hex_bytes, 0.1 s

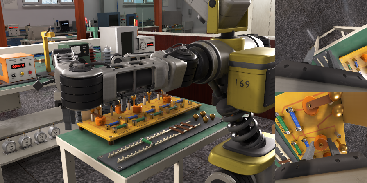R -92 405 1220, 1 100 0, -63 0 78, 43. L -226 335 858, 1 100 0, 4 0 100, 40. Base. Camera 483, -1 27 96, 100 3 0

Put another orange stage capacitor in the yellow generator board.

80280580A800800800B348047F780480780680CA1E800800800
